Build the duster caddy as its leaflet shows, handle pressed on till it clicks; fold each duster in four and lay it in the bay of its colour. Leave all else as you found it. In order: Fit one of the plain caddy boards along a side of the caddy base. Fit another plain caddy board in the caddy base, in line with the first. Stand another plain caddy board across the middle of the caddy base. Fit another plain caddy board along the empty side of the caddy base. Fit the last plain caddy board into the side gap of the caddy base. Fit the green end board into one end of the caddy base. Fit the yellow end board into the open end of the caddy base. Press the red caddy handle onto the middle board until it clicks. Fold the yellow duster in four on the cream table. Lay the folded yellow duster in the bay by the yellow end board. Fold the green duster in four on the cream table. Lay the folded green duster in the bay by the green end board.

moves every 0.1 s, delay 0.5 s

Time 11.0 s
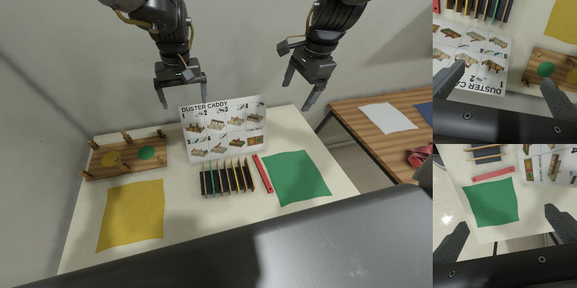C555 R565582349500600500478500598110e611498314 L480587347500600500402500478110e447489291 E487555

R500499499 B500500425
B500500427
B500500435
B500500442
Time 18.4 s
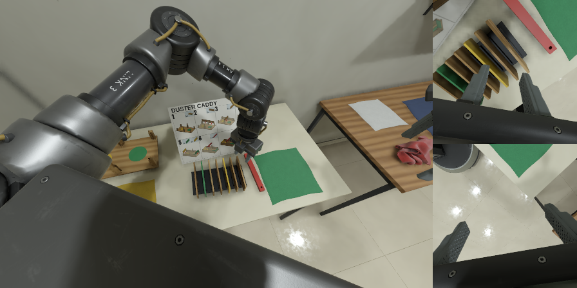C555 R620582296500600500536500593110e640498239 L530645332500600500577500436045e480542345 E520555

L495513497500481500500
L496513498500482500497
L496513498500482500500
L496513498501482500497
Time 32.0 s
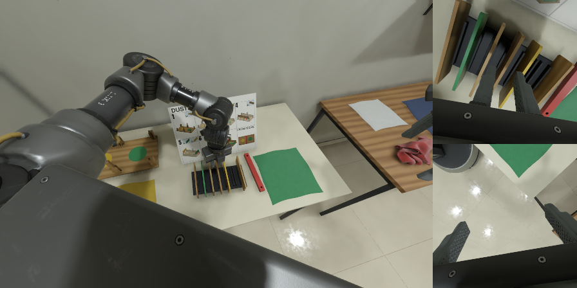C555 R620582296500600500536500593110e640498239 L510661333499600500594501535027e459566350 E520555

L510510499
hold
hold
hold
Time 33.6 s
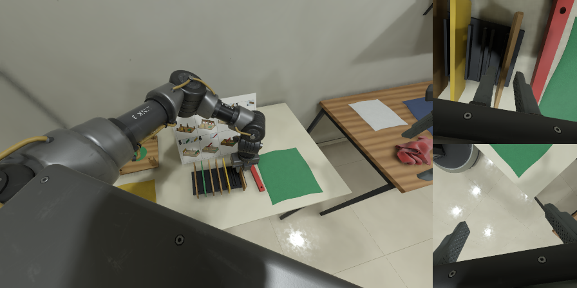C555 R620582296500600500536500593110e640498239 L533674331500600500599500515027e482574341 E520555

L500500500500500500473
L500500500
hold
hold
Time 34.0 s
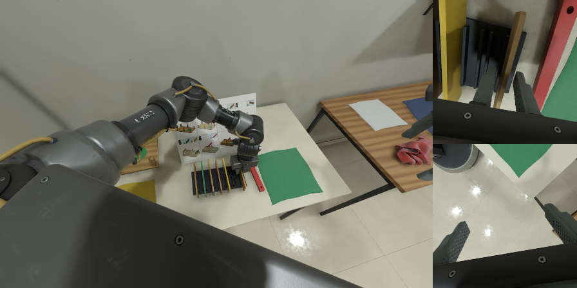C555 R620582296500600500536500593110e640498239 L533678331500600500599500516027e482577341 E520555

hold
hold
L500493500
L500481500
L497468500500499500500
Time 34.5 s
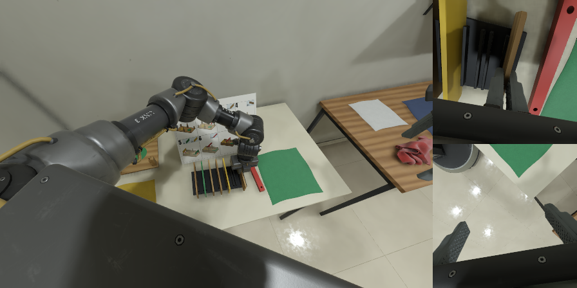C555 R620582296500600500536500593110e640498239 L533678331500600500599500516005e482577341 E520555

L493457500500498500500
L482456499500495500500e483469513
L468463498500491500500e471470515
L455475498499487500500e462473515
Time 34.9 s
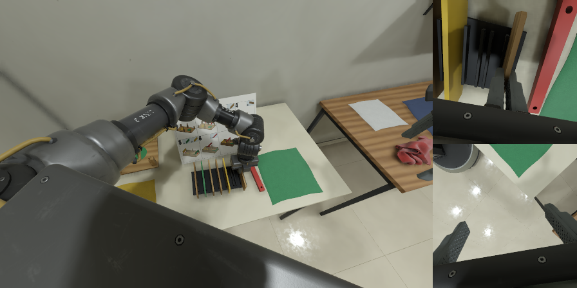C555 R620582296500600500536500593110e640498239 L533675331500600500599500516005e482576341 E520555

L448488498499485501500e456483513
L445496498499484501500e453493510
L443500498499484501500
L444500498500484500500
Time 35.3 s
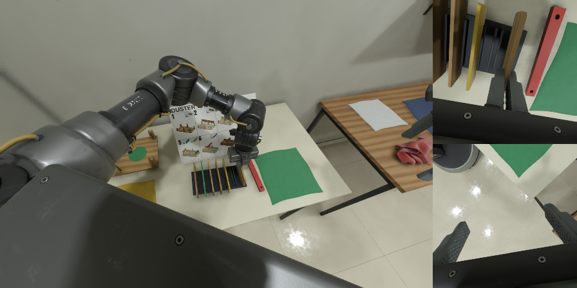C555 R620582296500600500536500593110e640498239 L526657331500600501597499523005e473562347 E520555

L445500498500484500500
L445501499499484500500
L445501502499483501500
L445500505500483501500e443496490
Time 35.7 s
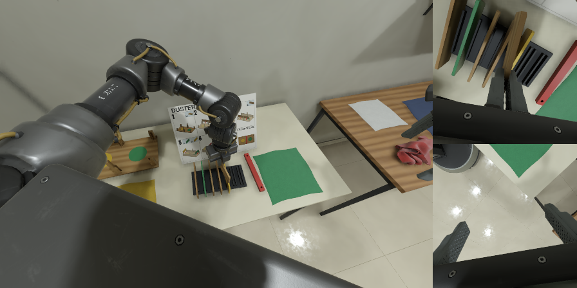C555 R620582296500600500536500593110e640498239 L503653330500600500589500545005e453557352 E520555

L446500509500483500500e441493485
L447500513500483500500
L449500516500483500500
L448500519500482501500
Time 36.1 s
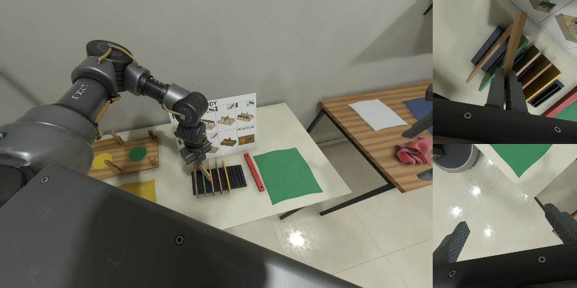C555 R620582296500600500536500593110e640498239 L479653330500600500576500566005e428558351 E520555

L450500523500483501500
L453500527500483500500
L455500530500483500500
L456500533501483500500
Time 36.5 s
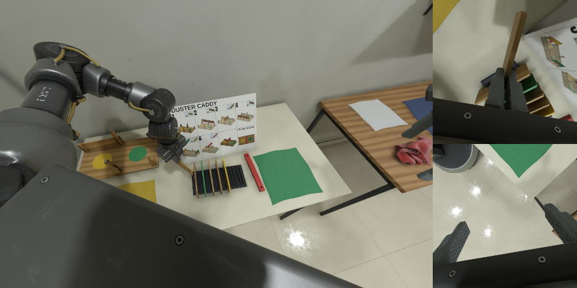C555 R620582296500600500536500593110e640498239 L456654336500600500556500583005e403556343 E520555

L457500535501483501500
L459501537500484501500
L461500538500484500500
L461500539501484500500
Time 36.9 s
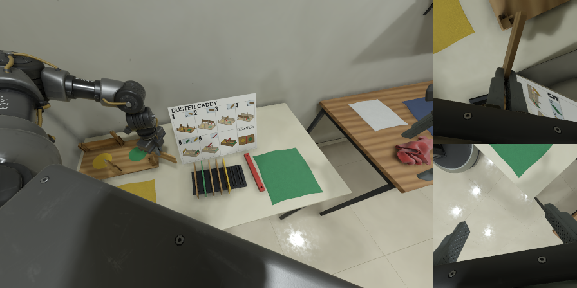C555 R620582296500600500536500593110e640498239 L435654347500600499533501594005e385555332 E520555

L461500538501484501500
L461500538501484501500
L461500539501484500500e512500512
L467504533500487500500
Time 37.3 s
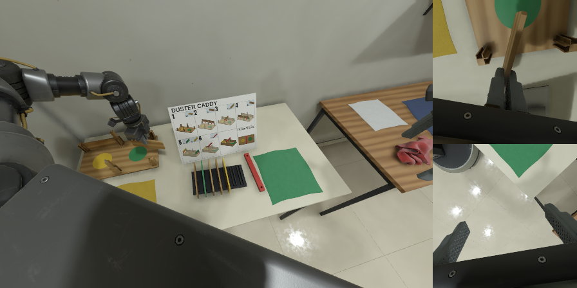C555 R620582296500600500536500593110e640498239 L418654363500600499509501600005e379555327 E520555

L477510522501492501500
L487512510501496501500
L495506503
hold
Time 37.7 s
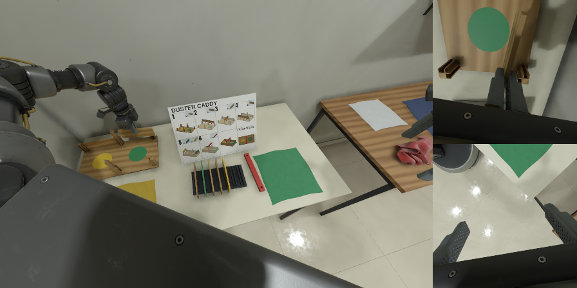C555 R620582296500600500536500593110e640498239 L400654380501600499485501599005e382555330 E520555

hold
hold
L498503499500499500500
L495507498
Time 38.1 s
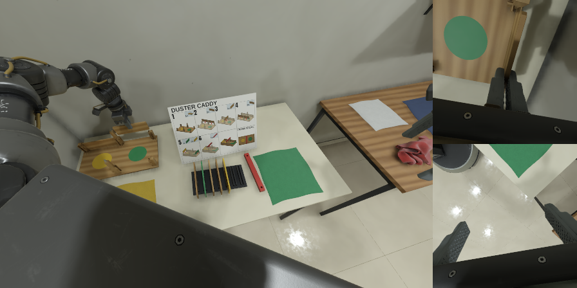C555 R620582296500600500536500593110e640498238 L394658385500600500477500597005e386558332 E520555

L496510498
L498511499
L500511499
L500510500
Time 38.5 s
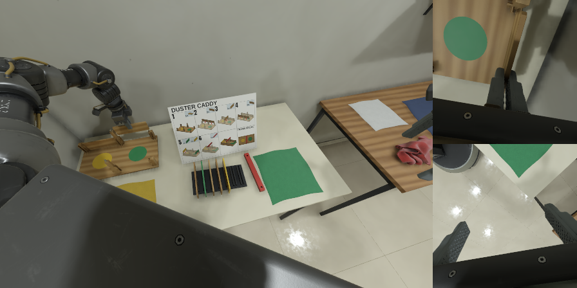C555 R620582296500600500536500593110e640498239 L393658386500600500477500597005e386558332 E520555

L501506500
hold
hold
L500499500
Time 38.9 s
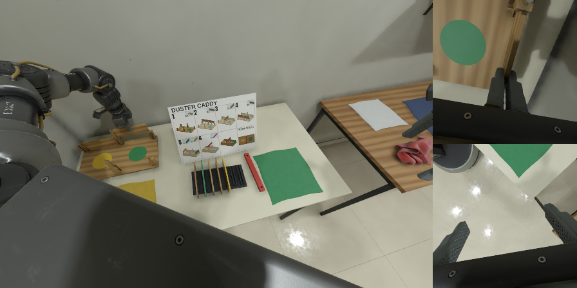C555 R620581296500600500536500593110e640498239 L392663385500600500476500597005e387561333 E520555

L500501500
L500509500499500500500
L500518500
L499523500
L499523500
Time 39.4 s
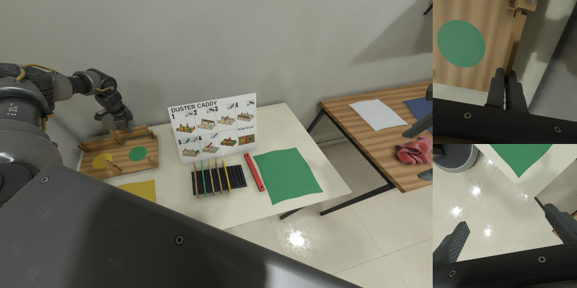C555 R620582296500600500536500593110e640498239 L392664385500600500476500597005e387562333 E520555

L499517500
L500511499501500500519
L500505500
hold
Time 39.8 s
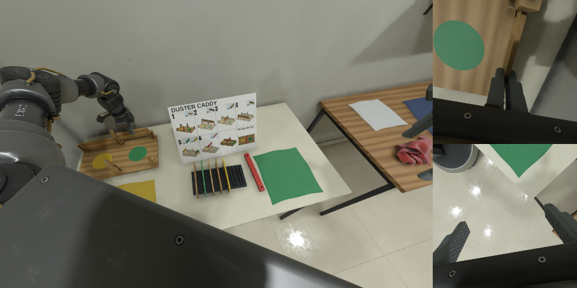C555 R620582296500600500536500593110e640498239 L392670385500600499476501597005e389564334 E520555

L500501500
hold
hold
L500497500
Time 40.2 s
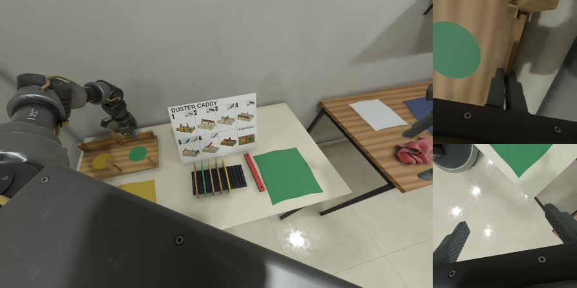C555 R620582296500600500536500593110e640498239 L392676385500600500476500597007e392570335 E520555

L500487499
L502475499500501500504
L510467495499505500500
L519464490499509500500
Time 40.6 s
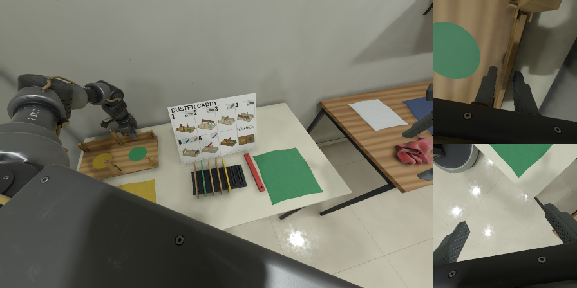C555 R620582296500600500536500593110e640498239 L392677385500600500476500597024e392570335 E520555

L529468485500513500500e486475492
L536473481500516500500
L539475479499518500500
L538476480499518500500
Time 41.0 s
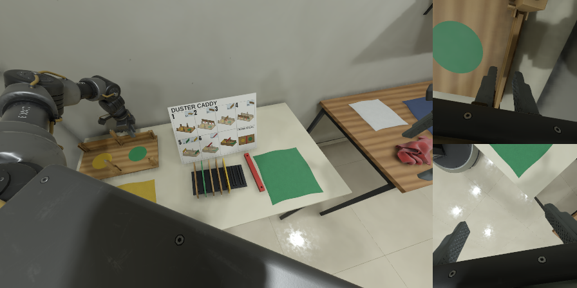C555 R620582296500600500536500593110e640498239 L394668384500600500479500598028e388564333 E520555

L539477481500518500500
L539476480500519500500
L539476480499519500500
Re501500500 L539476480499518500500e510487508
